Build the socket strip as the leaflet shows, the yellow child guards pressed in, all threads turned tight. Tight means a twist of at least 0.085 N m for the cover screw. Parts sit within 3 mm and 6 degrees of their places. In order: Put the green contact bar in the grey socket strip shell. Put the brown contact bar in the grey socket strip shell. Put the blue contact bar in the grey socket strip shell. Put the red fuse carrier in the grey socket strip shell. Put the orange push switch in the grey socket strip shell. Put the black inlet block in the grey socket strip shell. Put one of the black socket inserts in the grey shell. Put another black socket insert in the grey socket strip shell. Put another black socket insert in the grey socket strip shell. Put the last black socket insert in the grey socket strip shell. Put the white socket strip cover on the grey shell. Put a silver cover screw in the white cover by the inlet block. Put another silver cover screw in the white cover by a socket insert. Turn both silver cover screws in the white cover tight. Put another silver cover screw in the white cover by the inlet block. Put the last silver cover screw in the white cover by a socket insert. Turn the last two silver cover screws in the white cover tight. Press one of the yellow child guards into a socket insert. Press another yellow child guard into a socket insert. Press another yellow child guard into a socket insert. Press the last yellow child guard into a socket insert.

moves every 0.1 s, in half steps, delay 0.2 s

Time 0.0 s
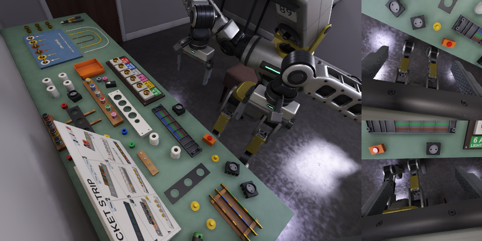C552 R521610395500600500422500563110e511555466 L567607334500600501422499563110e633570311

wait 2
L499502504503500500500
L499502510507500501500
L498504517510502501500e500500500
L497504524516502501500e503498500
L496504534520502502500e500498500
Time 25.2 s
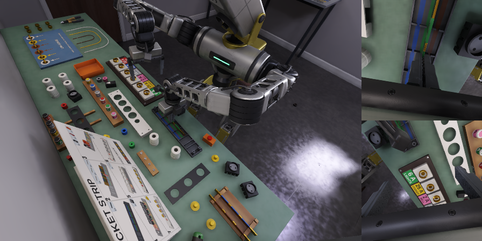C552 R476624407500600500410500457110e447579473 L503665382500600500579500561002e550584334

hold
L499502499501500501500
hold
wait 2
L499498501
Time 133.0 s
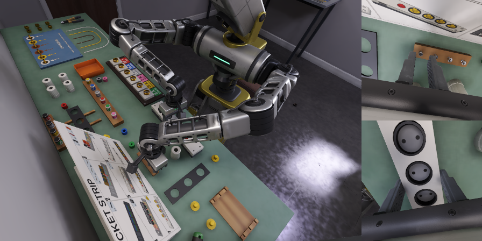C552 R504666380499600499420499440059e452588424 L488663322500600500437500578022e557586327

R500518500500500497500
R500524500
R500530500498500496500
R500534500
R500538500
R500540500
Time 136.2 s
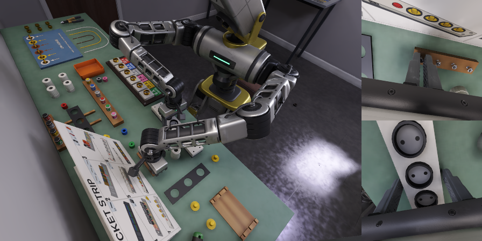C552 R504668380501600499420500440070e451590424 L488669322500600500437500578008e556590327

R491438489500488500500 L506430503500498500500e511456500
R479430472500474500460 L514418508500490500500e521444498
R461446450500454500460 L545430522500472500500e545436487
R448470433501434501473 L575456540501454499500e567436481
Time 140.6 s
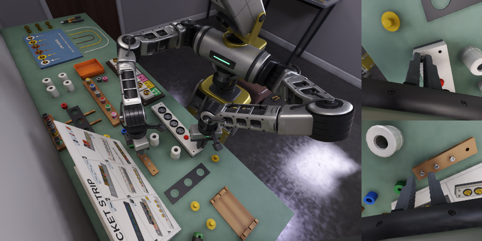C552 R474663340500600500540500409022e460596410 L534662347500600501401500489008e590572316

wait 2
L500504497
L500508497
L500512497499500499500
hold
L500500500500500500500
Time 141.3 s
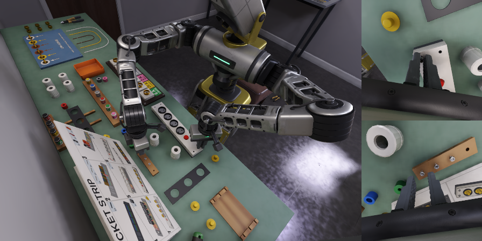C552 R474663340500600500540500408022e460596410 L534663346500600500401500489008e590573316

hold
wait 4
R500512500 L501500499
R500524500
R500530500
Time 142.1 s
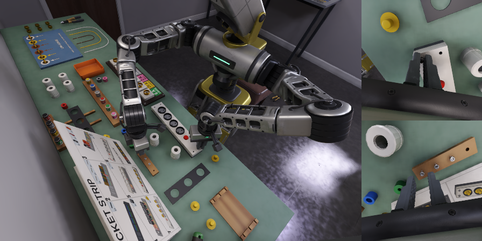C552 R474663340500600500540500408022e460596410 L534663346500600500401500489008e590573316

R501526499
R501516501
hold
R500500500
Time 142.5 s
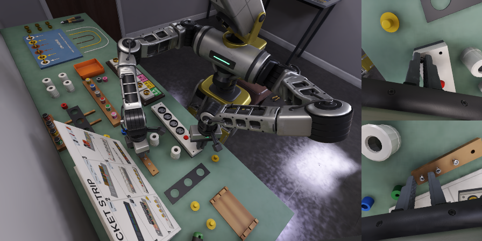C552 R474668340500600500540500409022e460599409 L534663346500600500401500489008e590573316

hold
R500500500500500500478
R500500500
hold
hold
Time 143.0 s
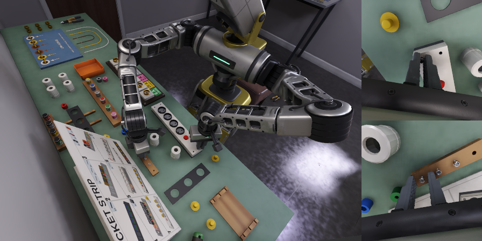C552 R474669340500600500540500408008e460599410 L534663346500600500401500489008e590573316

hold
hold
R500482500
R500460500
R500434503500498500500
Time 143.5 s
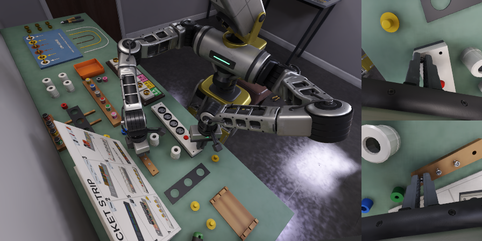C552 R474667340500600500540500409007e460599410 L534663346500600500401500489008e590573316

R503420511500494500500e492454514
R506430544500480500500
R511452579500464500500
R515474601500452500500
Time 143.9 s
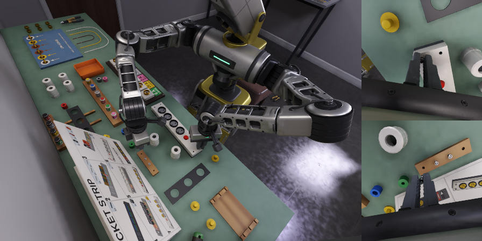C552 R475653344500600499547499412007e457590414 L534663346500600500401500489008e590573316

R517488611503446500500
R518498615503444500500e464492589
R518500615501442499500e471494590
R518502615501444499500e475500594
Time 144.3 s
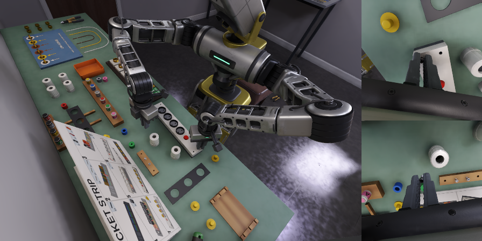C552 R478649367500600499576500435007e448588433 L534663346500600500401500489008e590573316

R518506613501446499500
R516510600501452499500
R514518582503460500500
R509528561503470500500
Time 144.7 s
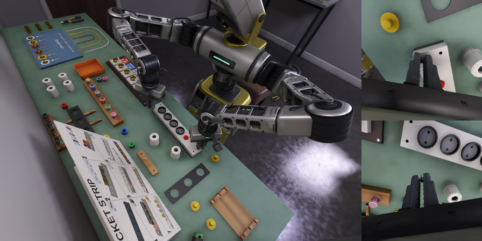C552 R482650390501600499595499469007e444589452 L534663346500600500401500489008e590573316

R507536542500478500500
R504538523500488500500
R500532508
R500520500
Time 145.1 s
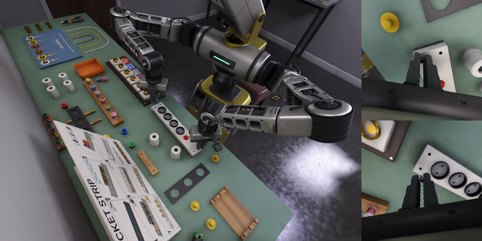C552 R483657400500600500599500486007e443593460 L534663346500600500401500489008e590573316

hold
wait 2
R500502500
R497506500
R497510500
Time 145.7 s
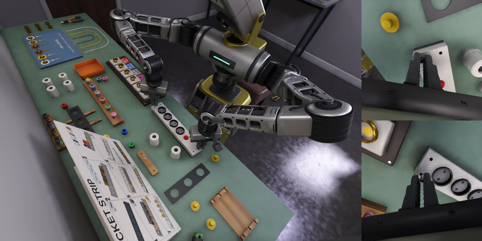C552 R483659400500600500599500486007e443594459 L534663346500600500401500489008e590573316

R500512500
R500512500
R500512500
R500510500
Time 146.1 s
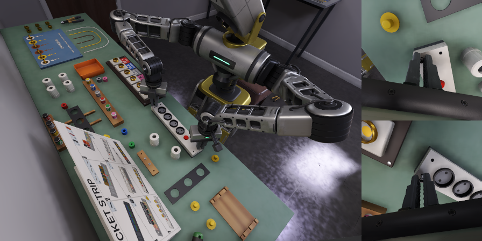C552 R483661400500600500599500486007e443595459 L534663346500600500401500489008e590573316

R501510499
hold
R500500500 L500500500
hold
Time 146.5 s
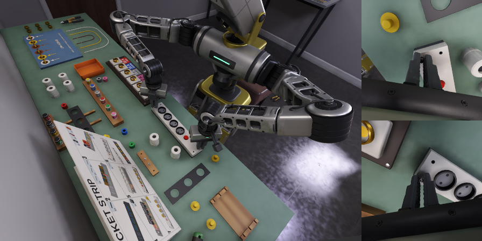C552 R483663400500600500599500486007e443596459 L534663346500600500401500489008e590573316

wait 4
R500500500500548500500 L500500500500548500500
R500500500500596500500 L500500500500596500500
R500500500500616500500 L500500500500614500500e503508497
R500500500500618500500 L501500499500614500500
R500500500500618500500e500498500 L503500500500616500500
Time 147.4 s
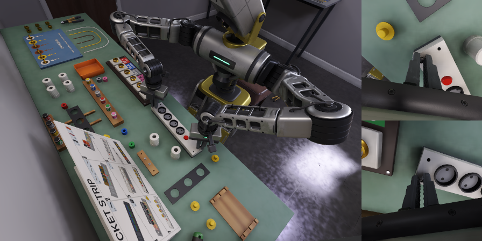C552 R483663400500600500583500444007e443597459 L534663346500600500406500533008e590575315

R500500500500618500500 L503500500499616499500
R497500500500618500500 L503500497499616499500
R497500500500618500500 L503500497499616499500e503506500
R499500501500618500500e500500500 L503500497499616499500e501500501
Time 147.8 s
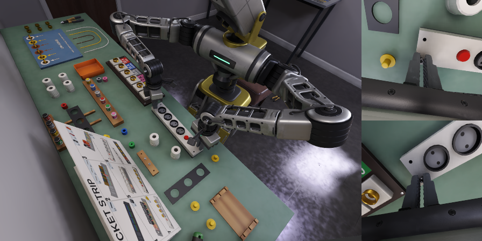C552 R483663400500600499510499401007e443598460 L534663347500600501463499593008e591577314

R499500501500618500500 L501500496499616499500
R499500501501616501500 L503500494497616500500
R497500503501616501500 L503500494497616500500e506506497
R497500503500618500500 L503500497497616500500
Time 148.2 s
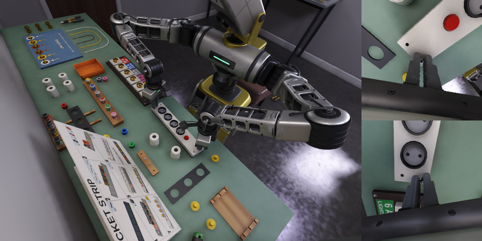C552 R483663400500600499430499428007e443599459 L534663347500600501547499588008e592579314

R497500503500620500500e500500500 L501500496497614500500e500502500
R497500503500618500500 L501500496499614499500
R497500503501618499500 L501500496497616500500
R497500503501618499500 L501500496497616500500e501506499
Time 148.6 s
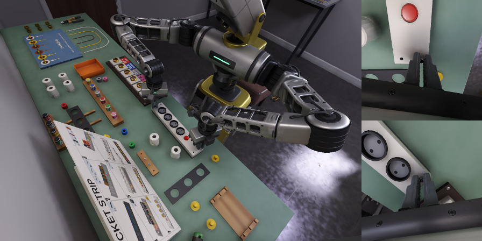C552 R483663400499600499400499507007e443599459 L534663347500600501597500523008e592580314

R497500503503618500500 L501500496497616500500
R497500503501618501500e500500500 L500500497500616500500e503498500
R497500503500618500500 L501500499500616500500
R497500503500618500500 L500500500497616500500
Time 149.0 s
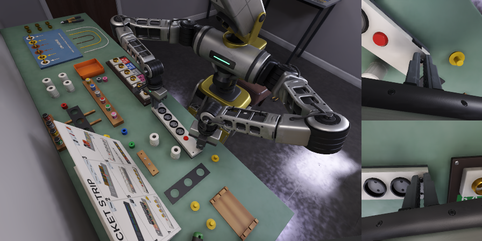C552 R483663400500600500441500581007e443601459 L534663346500600500581501441008e593581313

R497500503500618500500e500502500 L500500500499616501500e500504500
R499500501500618500500 L500500500500616500500
R499500501500610500500 L500500500500608500500
R499500501500570500500 L499500501500568500500
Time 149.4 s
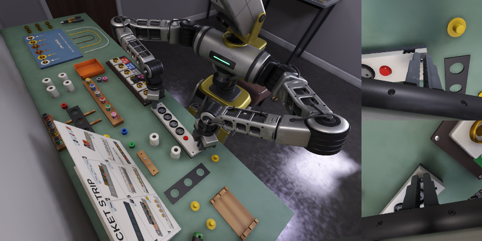C552 R483663400500600500524500597007e443601459 L535663346499600500508500400008e593581313

L499500501500526500500
R500500500500504500500
hold
hold
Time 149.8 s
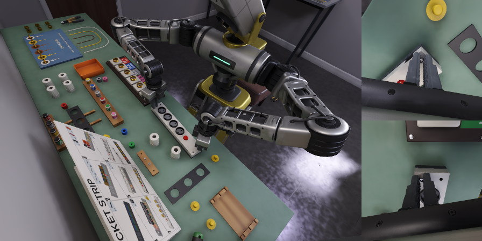C552 R483663400500600500561500579007e443602460 L534663346500600500467500406008e593582313

R500500500500500500510 L499500501500500500510
R500500500500500500505 L499500501500500500505
L500500500
hold
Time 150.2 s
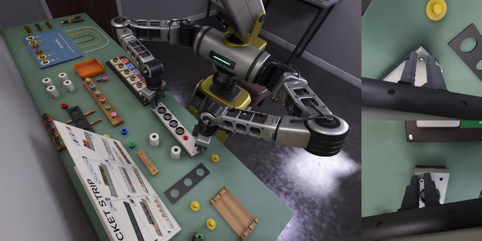C552 R483663400500600500562500579012e443602460 L534663346500600500467500406016e593582313

R500500500500492500500 L501500499500490500500
R500500500500450500500 L500500500500450500500e499492501
R500500500500406500500 L500500500500406500500
R500500500500384500500e499490501 L500500500500384500500
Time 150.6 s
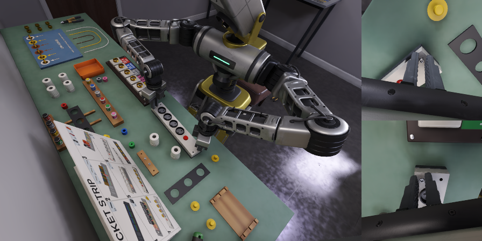C552 R483663400500600500549500587012e443602460 L534663346500600500482500402013e593582313

R500500500500380500500 L500500500500380500500e499494501
R500500500501380501500 L500500500500380500500
R500500500501380501500 L500500500500380500500e499492501
R500500500500380500500 L500500500500380500500
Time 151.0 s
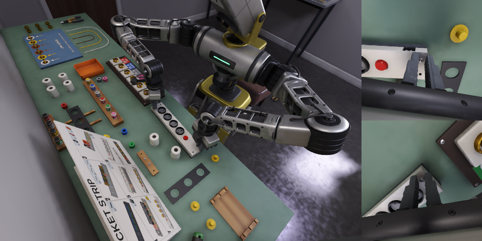C552 R483663400499600500465500594012e443601459 L534663346500600500564500423013e592581313

R500500500500380500500 L500500500500380500500
R500500500501378501500e500492500 L500500500500380500500e499492501
R500500500501378501500 L501500499500380500500
R500500500500380500500 L500500500500380500500e499492501
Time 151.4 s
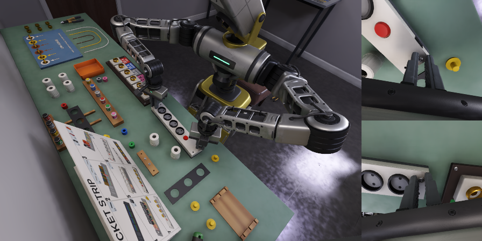C552 R483663400499600500405499531012e443600459 L534663346500600500600500501013e592580314

R500500500500380500500 L500500500500380500500
R500498500501380501500 L500500500500380500500e497492503
R500500500501380501500e500490497 L500500500500380500500
R500500500500380500500 L500500500500380500500
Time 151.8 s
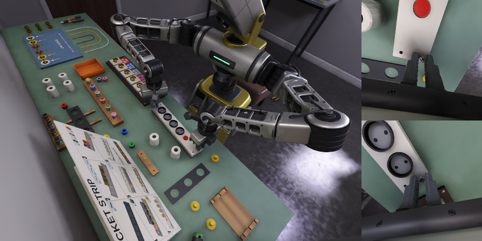C552 R483663400499600499416499446012e443599460 L534663346500600500562500578013e591579314

R500500500500380500500 L500500500501380501500e501492501
R500500500500380500500 L500500500501380501500
R501500499501380501500 L500500500500380500500
R500500500501380501500 L500500500500380500500e496490504
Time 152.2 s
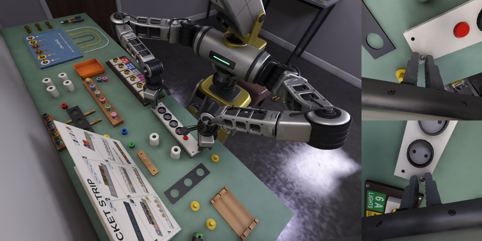C552 R483663400500600499489499401012e443598460 L534663346500600500479500598013e591577315

R500500500500380500500e500492500 L500500500500380500500
R500500500500380500500 L500498500500380500500
R500500500500380500500 L500500500500380500500
R500500500500378500500 L500500500500380500500e496488504
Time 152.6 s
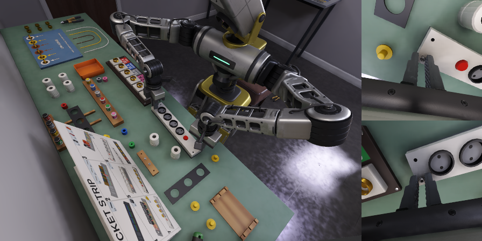C552 R483663400500600500570500429012e443597459 L534663346500600500411500545013e590575315

R500500500500378500500 L500500500500380500500
R500500500500380500500e501492496 L500500500500380500500
R500500500501388501487 L501500499501388501487
R500500500500430500500 L501500499500430500500
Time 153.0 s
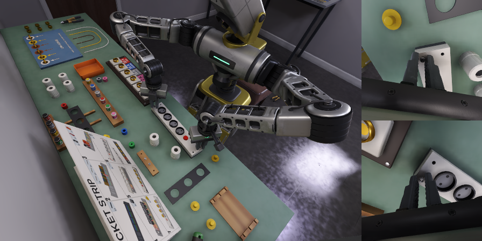C552 R483663400500600500599500510012e443596459 L534663346500600500409500459013e590573316

R500500500500474500500 L500500500500474500500
hold
R500500500500508500500 L500500500500508500500e499494501
R500500500500550500500 L500500500500550500500e499498501
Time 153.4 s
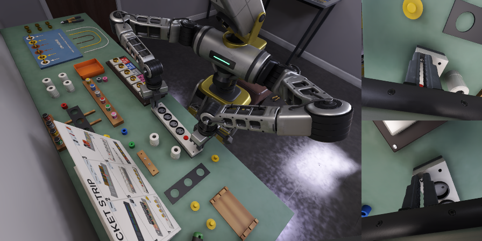C552 R483663400500600500591500541007e443596459 L534663346500600500426500433008e590573316

R500500500500594500500 L500500500500594500500
R500500500500616500500 L501500501500616500500
R500500500500620500500e500500503 L501500501500620500500e504510496
R500500500499620499500 L501500501500620500500
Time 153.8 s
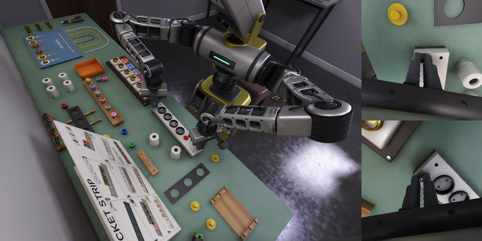C552 R483663400500600500599500485007e443597459 L534663346500600500401500484008e590574316

R500500500500620500500 L500500500500620500500
R500500500500620500500 L500500500500620500500e503506497
R500500500500620500500 L501500499500620500500
R500500500500620500500e500500503 L501500499500622500500
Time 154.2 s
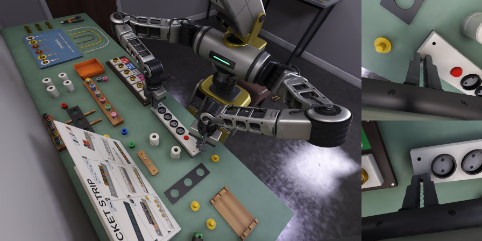C552 R483663400500600500550500414007e443598459 L534663347500600501425499566008e591576315

R499500501500620500500 L501500499499622499500e499506499
R499500501500622500500 L503500497497620500500
R499500501500622500500 L503500497499620499500e503504497
R499500501500620500500 L503500497499620499500
